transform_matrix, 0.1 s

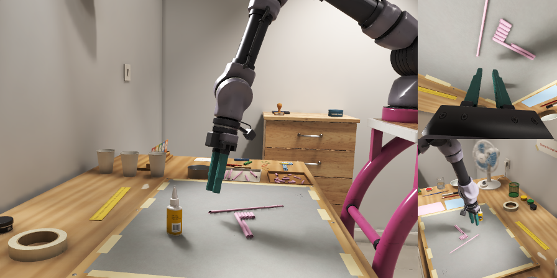R 778 137 78, 16 20 -97, -56 82 8, 24. Camera 684 1046 328, 12 -98 -14, -99 -12 2
matrix: -0.813 -0.561 0.156 0.778 -0.531 0.824 0.196 0.137 -0.238 0.077 -0.968 0.078; gripper: 0.024

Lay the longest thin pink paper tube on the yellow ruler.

matrix: -0.870 -0.489 0.071 0.770 -0.483 0.872 0.084 0.116 -0.103 0.039 -0.994 0.068
